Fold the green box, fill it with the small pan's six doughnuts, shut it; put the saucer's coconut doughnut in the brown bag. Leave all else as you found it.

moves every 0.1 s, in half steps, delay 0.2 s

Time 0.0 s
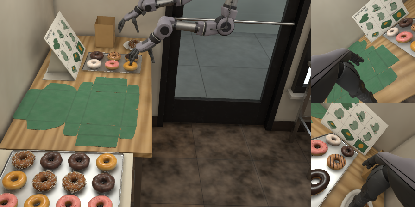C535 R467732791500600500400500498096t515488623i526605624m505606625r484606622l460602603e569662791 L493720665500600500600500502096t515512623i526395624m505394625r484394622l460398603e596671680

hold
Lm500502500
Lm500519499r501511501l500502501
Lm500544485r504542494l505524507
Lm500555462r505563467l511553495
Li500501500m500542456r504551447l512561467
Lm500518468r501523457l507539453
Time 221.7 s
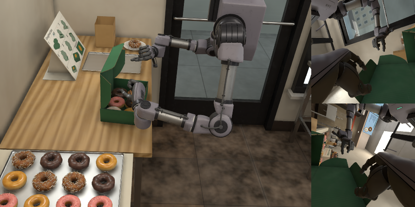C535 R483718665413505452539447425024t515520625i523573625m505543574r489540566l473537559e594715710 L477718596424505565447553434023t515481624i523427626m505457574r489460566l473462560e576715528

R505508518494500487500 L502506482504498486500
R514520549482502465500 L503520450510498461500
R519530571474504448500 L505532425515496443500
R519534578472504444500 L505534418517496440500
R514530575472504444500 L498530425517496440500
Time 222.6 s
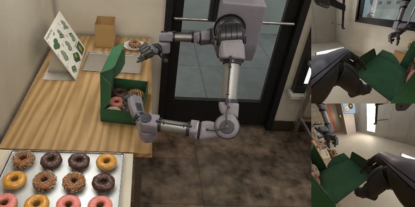C535 R488728687426541447493417445024t515520625i523573625m505543574r489540566l473537559e599704728 L477728574437541566497584445023t515481624i523427626m505457574r489460566l473462560e577703509

R442476506472504444500 L445478505515496439500
R445478505472506444500 L445478505515494439500
R446478506472506444500 L445478505515494439500
R446480506473506445500 L446480506517494440500
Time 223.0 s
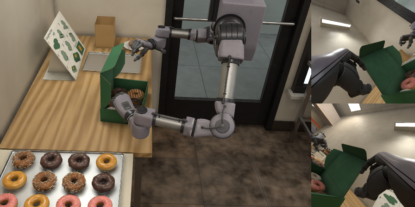C535 R478725689445557438456418464024t515520625i523573625m505543574r489540566l473537559e591706726 L467725574459557571536582455023t515481624i523427626m505457574r489460566l473462560e570705513

R444482507473506442500 L445482505515494439500
R444482507471506441500 L444482502516496437500
R444482507473504442500 L444482502516496437500
R445482505473504442500t500501500 L445484505515494439500t500499500
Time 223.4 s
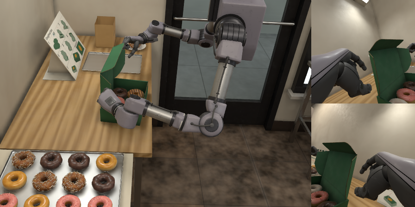C535 R467721690468561427424438481024t515520625i523573625m505543574r489540566l473537559e578709721 L456721575484561577571562466023t515481624i523427626m505457574r489460566l473462560e558708521

R446484506473506442500 L445484505515494439500
R461488506480504457500 L460488503511496453500
R480494502490502479500 L480494502505498477500
hold
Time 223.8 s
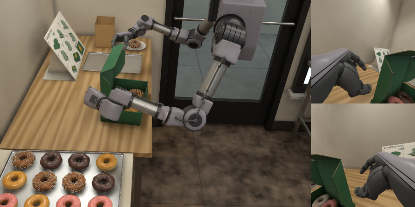C535 R456717691491553416404473493023t515520625i523573625m505543574r489540566l473537559e561707716 L445717576508553584593527474023t515480624i523427626m505457574r489460566l473462560e543707529

hold
hold
R498498477502498501500 L502498520497504501500
R498500454504494500500 L503498540497508501500
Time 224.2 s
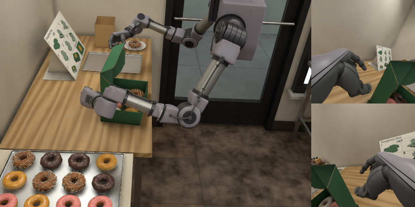C535 R455717691493552415403478494023t515521625i523573625m505543574r489540566l473537559e561707716 L444717576510552585594522475023t515480624i523427626m505457574r489460566l473462560e542707530

R499500445504492500500 L503500547497510501500
R500498448503492499500t500498499i500501500 L503500547496510500500t500502500i500499500
R504498457502496497500i500502500 L508500540i500498500
R508500469500502496500t500498500i500501500 L513500527499500497500i500499500
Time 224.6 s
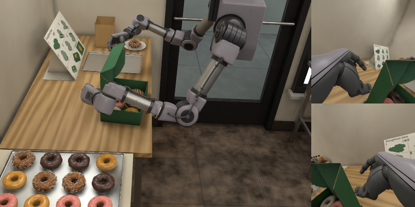C535 R455717682497554416403477490023t515521625i523573625m505543574r489540566l473537559e558710708 L444717584515554583592522469023t515480624i523427626m505457574r489460566l473462560e540709537

R513502468498504499500t500496500i500503500 L520502525501496498500t500504500i500497500
R516504463497504501500t500498500i500501500 L523502531502496501500t500501500i500499500
R517504459498502506500t500499500 L526502538503500507500t500501500
R520504458499498513500t500502500i500499500 L530504538504502512500t500498500i500502500
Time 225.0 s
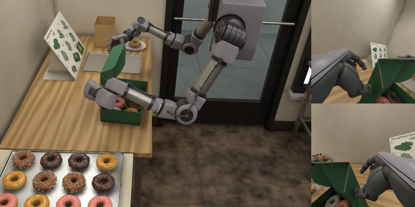C535 R457717674497554416403479491027t515517624i523575625m505543574r489540566l473537559e561713702 L447717591515554583593521469027t515483624i523425626m505457574r489460566l473462560e543712542

R530508472499494523500t501504500i500497500 L535508520508504521500t501495500i500505499r500500499l500500499
R543512485497492531500t501508499i500493499m500500498r500500498l500500499 L544514505510508530500t501490499i499509498m500500497r500500497l500500498
R546520494495492535500t501512498i499489498m500500497r500500497l500500497 L545520496513508532500t501499500i500499500m500500501r500500501l500501500
R544522495495492535500t501510498i499491498m500500497 L544522495513508532500m500500501r500500501
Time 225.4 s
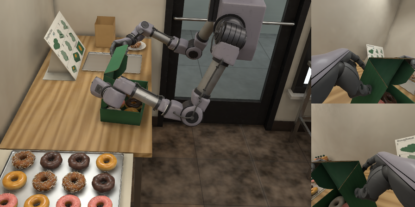C535 R462718667492552415407466488025t515519624i523574625m505543574r489540566l473537559e569717700 L454718597511552585589534468024t515481624i523427625m505457574r489460566l473462559e552716542

R541526495493492533500t501505499i500494499m500500497r500500497 L542524494515508533500t500504501l500500501
R540528497493490533500t501501501i500497500m500500497r500500497l500500498 L541528495515510533500i500499500
R540530497493490533500t500499501i500499500m500500497l500500498 L538530496514510530500t500502500
R534532498493488533500t500499501r500501498l500501498 L534530495514512530500
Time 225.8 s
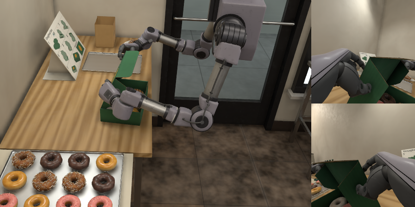C535 R471723666484546412419443485015t515527623i522569624m505543570r489540562l473537556e579717705 L464723596504546589575558467024t515481624i523426626m505457574r489460566l473463559e560716535

R533536497496486533500i500499500r500501500l500501500 L532534494512514529500
R528536497496486533500t500498500i500500501m500500501l500501501 L528536497511514531500
R527538496496484533500m500500502r500500502l500500502 L525538497511516531500
R524536496496486528500 L524534496509514527500t501501500i500499500
